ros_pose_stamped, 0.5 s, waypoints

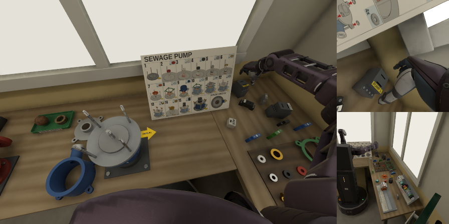R 659 -363 113, 14 -31 -94, 91 42 0, 54, tips 13 -6 104, 13 84 105, 5 37 63, -8 34 56, -18 33 50. Base. Camera 123 3 538, 56 5 -83, 8 -100 0
pose: {position: {x: 0.6592, y: -0.3634, z: 0.1127}, orientation: {x: 0.529, y: 0.831, z: -0.093, w: 0.145}}
gripper: {position: 0.0536}
thumb: {thumb_x: 0.0130, thumb_y: -0.0058, thumb_z: 0.1042}
index: {index_x: 0.0128, index_y: 0.0841, index_z: 0.1053}
middle: {middle_x: 0.0052, middle_y: 0.0366, middle_z: 0.0625}
ring: {ring_x: -0.0084, ring_y: 0.0340, ring_z: 0.0557}
little: {little_x: -0.0176, little_y: 0.0328, little_z: 0.0497}
base: {forward: 0.0000, left: 0.0000, turn_left: 0.000}

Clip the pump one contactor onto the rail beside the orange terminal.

pose: {position: {x: 0.6571, y: -0.3634, z: 0.0647}, orientation: {x: 0.528, y: 0.831, z: -0.093, w: 0.146}}
thumb: {thumb_x: 0.0131, thumb_y: -0.0058, thumb_z: 0.1042}
middle: {middle_x: 0.0052, middle_y: 0.0366, middle_z: 0.0627}
little: {little_x: -0.0173, little_y: 0.0329, little_z: 0.0496}
base: {forward: 0.0000, left: 0.0002, turn_left: 0.000}
